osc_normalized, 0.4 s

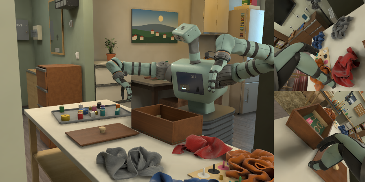R 520 -147 138, 0 1 -100, 15 99 1, 42, tips 13 12 104, 18 66 105, 4 66 105. L 519 385 262, 0 0 -100, -96 -27 0, 81, tips 13 10 103, 18 -89 104, 3 -90 105. Base. Camera 1515 947 442, -69 -70 -17, -71 70 0

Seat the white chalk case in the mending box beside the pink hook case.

[0.163, -0.556, -0.030, 0.001, 0.002, -0.032, -0.04, 0.000, 0.000, 0.000, 0.000, 0.000, 0.000, 0.000, 0.000, 0.000, 0.000, 0.000, 0.000, 0.000, 0.000, 0.000, -1.00, 0.000, 0.000, 0.000, 0.000, 0.000, 0.000, 0.000, 0.000, 0.000, 0.000, 0.000, 0.000]
